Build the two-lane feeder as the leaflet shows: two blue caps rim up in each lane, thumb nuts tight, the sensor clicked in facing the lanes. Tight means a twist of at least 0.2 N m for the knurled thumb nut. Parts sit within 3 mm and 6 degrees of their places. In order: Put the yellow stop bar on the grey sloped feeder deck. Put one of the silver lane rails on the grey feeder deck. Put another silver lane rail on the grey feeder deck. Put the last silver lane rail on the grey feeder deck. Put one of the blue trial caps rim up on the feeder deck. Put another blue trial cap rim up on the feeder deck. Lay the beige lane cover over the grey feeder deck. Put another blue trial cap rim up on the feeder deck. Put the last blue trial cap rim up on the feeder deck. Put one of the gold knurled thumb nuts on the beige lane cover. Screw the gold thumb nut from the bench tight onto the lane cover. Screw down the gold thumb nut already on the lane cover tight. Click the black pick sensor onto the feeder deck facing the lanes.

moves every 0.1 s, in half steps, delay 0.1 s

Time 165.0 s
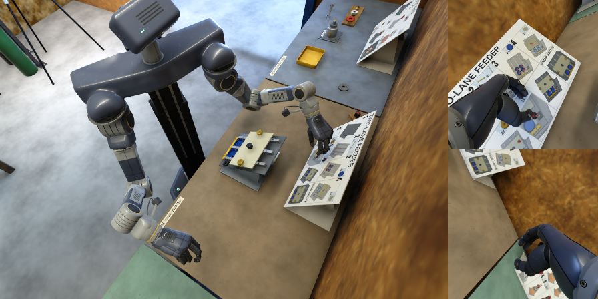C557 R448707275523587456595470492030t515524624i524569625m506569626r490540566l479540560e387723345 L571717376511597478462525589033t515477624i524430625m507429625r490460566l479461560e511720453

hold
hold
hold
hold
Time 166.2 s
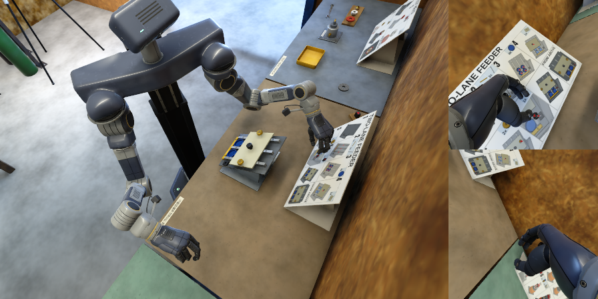C557 R449705279524587456595470493030t515524624i524569625m506569626r490540566l479540560e387723346 L573715381512597478459525588033t515477624i524430625m507429625r490460566l479461560e511720453

R537496586500486500500 L551486595503458514500e505502488
R549504597502484502500 L561492605503450514500e506498494
R553506599502480502500 L566498610505448514500e512494497
R553506601502478500500 L570504608505446514500e518488505
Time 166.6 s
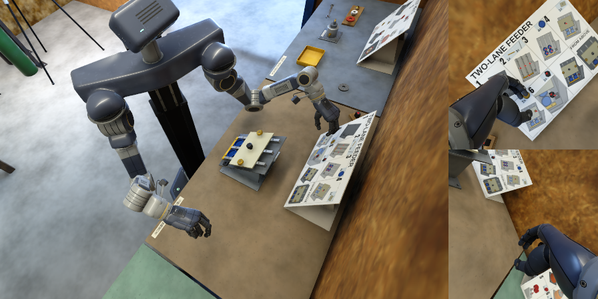C557 R460706299528587460596472504030t515524624i524569625m506569626r490540566l479540560e389726352 L586713403508598484429517568033t515477624i524430625m507429625r490460566l479461560e513720451

R553506601502476500500 L577510600505444512500e523482513
R555502601500474500500 L585514595507444510500e531476516
R555498599500472498500 L592518585508446508500e538470510
R551496595500472498500 L600524571508446508500e544466502
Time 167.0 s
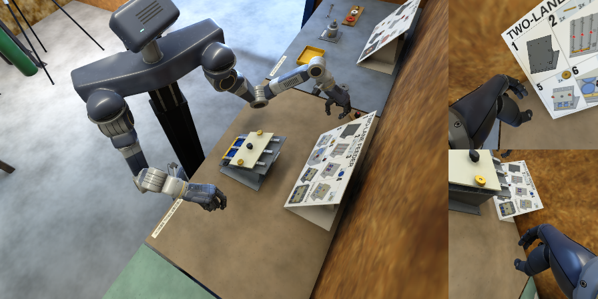C557 R473706321535587466593471523030t515524624i524569625m506569626r490540566l479540560e391727356 L605717424504599490406507534033t515477624i524430625m507429625r490460566l479461560e520714454

R547494589500474498500 L605532560510444507500e552460495
R542494574500476498500 L608536548510444505500e557456485
R535498560498480498500 L606538540510448505500e559450477
R524502541498488498500 L590538531508458502500e555452475
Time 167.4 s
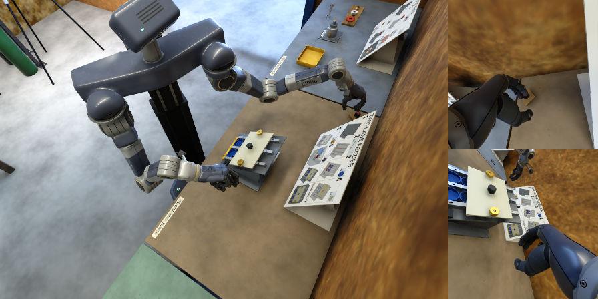C557 R483706338541587472587471539030t515524624i524569625m506569626r490540566l479540560e394727355 L628725435500600497400499494032t515477624i524430625m507429625r490460566l479461560e532704451

R515502525 L569536524506468500500
R505502514 L541532516504482498500
L520526507
L506514502502498496500
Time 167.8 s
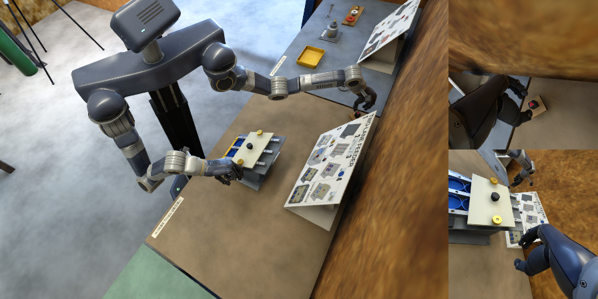C557 R485706342542587473587471541030t515524624i524569625m506569626r490540566l479540560e395727356 L639732439499600499402499479032t515477624i524430625m507429625r490460566l479461560e538699448

hold
L498500500
hold
L498502500
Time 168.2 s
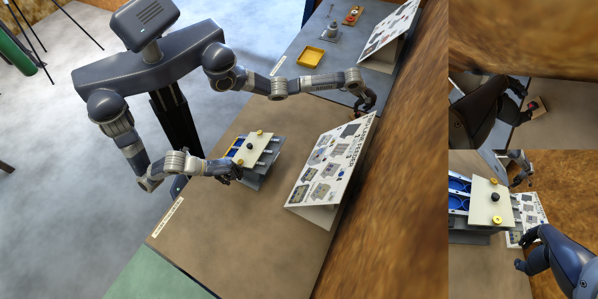C557 R485706342542586473587471541030t515524624i524569625m506569626r490540566l479540560e395727356 L639734439500600500402500478032t515477624i524430625m507429625r490460566l479461560e538699447

L502516502
L504534502t500497500i500504500m500505500
L502538502t500496500i500505500
L498530500i500505500m500505500
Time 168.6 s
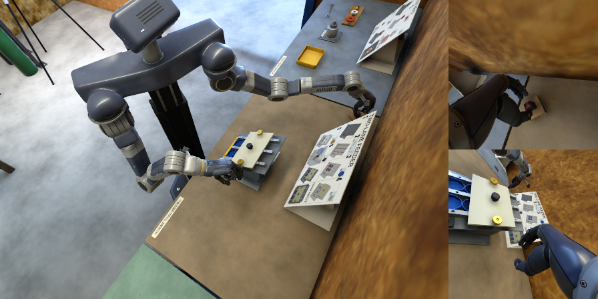C557 R485706342542586473587471541030t515524624i524569625m506569626r490540566l479540560e395727356 L641740439500600500402500478027t515475624i524433625m507433625r490460566l479461560e538700446

L496514500t500497500i500505500m500505500
L496502500500500500500t500497500i500505500m500505500
Lt500497500i500505500m500506500
Lt500496500i500505500m500506500
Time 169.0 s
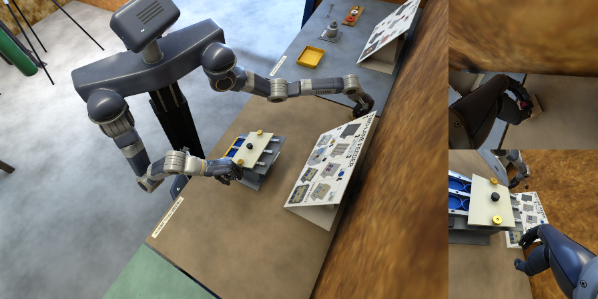C557 R485706342542586473587471541030t515524624i524569625m506569626r490540566l479540560e395727356 L640742439500600500402500479017t515472624i524439625m507439626r490460566l479461560e537700446

Lt500496500i500505500m500506500
Lt500501500i500505500m500506500
L498498502t500499500i500501500m499502499
Lt500490497i499503498m499504497r500500499l500500499
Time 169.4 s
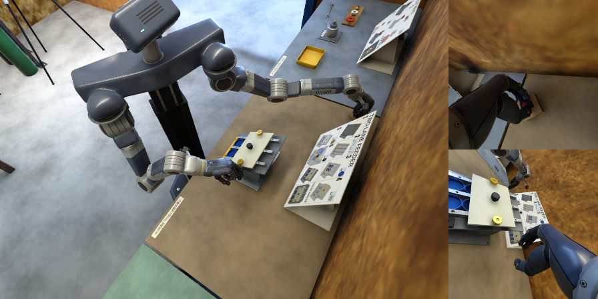C557 R485706342542586473587471541030t515524624i524569625m506569626r490540566l479540560e395727356 L640742439500600500402500479014t515473625i524444626m507444626r490460566l479461560e537700446

L498496502t501480494i498506497m499506496r500500497l500500497
L498482500t502476492i498509496m499509495l501500497
L496468500t502478493r500500497
L496460502t502479493i498510496m500510495r500500497l501499497
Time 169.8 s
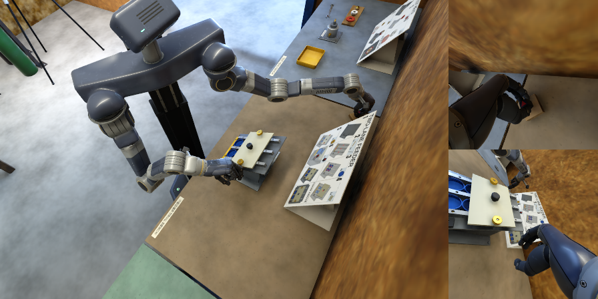C557 R485706342542586473587471541030t515524624i524569625m506569626r490540566l479540560e395727356 L640739439500600500402500479011t515469624i524443625m505444625r490460563l479461557e538700446

L496460502
L498468500r500500497l500500498
L498478500r500500497l500500498
L498486500
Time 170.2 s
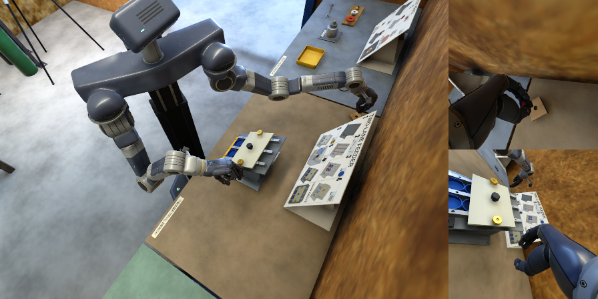C557 R485706342542586473587471541030t515524624i524569625m506569626r490540566l479540560e395727356 L640733439500600500402500478011t515469624i524443625m507444625r491460559l479461554e539698447

hold
Lr499499498l500499498
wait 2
L496496502
L492488500r500498499l500499499
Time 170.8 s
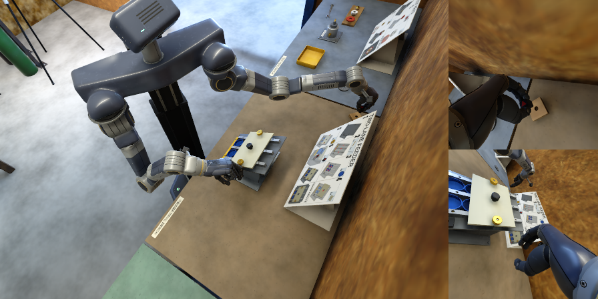C557 R485706342542586473587471541030t515524624i524569625m506569626r490540566l479540560e395727356 L640732439500600500402500479011t515469624i524443625m507444625r490459557l479459551e539698447

L486478497498496498500e495500512
L480470497498494496500e493502518
L474462495498494496500e491504516
L468454490498492496500e491506514
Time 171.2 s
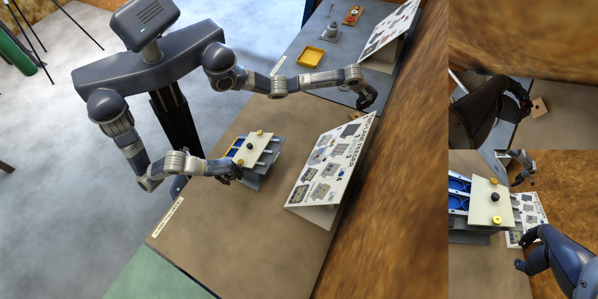C557 R485706342542586473587471541030t515524624i524569625m506569626r490540566l479540560e395727356 L638727438502600499403502476011t515469624i524443625m507444625r490457556l478458550e538698449

L461450486498490496500e489506517
L451450483496490496500e487508519
R498498500 L441450481496490496500e485508521
L433452478496490496500e483510521
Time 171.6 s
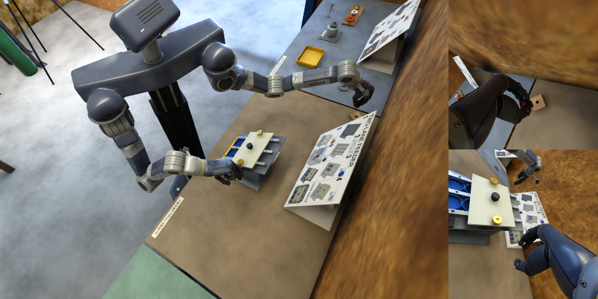C557 R485706342542586473587471541030t515524624i524569625m506569626r490540566l479540560e395727356 L627715434506600497405505468011t515469624i524443625m507444625r490457556l478458550e534701454

L427454476496490496500e483510519
L423458476496488496500e483508519
L421464478496490496500e481508519
L421470480496492496500e483508517
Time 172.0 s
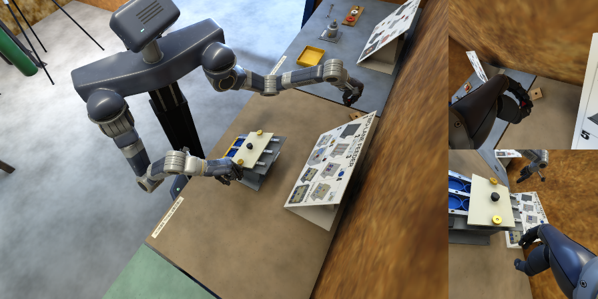C557 R485706342542586473587471541030t515524624i524569625m506569626r490540566l479540560e395727356 L612706429511599495409509460011t515469624i524443625m507444625r490457556l478458550e529703459

L423474484496492498500e483508515
L431480486496492498500e485506513
L441484489496494498500e487504511
L450488491496496498500e491504510
